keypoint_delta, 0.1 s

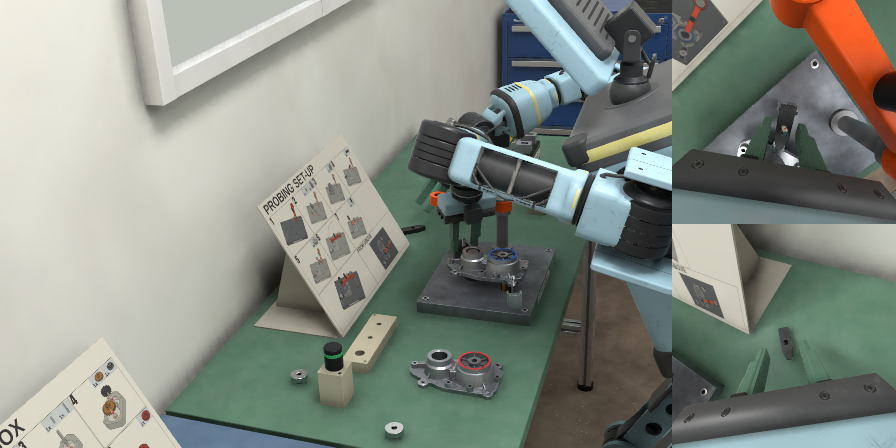R 143 834 1938, -62 77 -17, -27 0 96, 42. L 206 832 1704, -4 99 16, 97 0 25, 33. Base. Camera 902, -3 41 91, 100 8 0

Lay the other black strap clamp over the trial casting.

R487520497500500499500500499 L499477496499500501499500501 B500500500
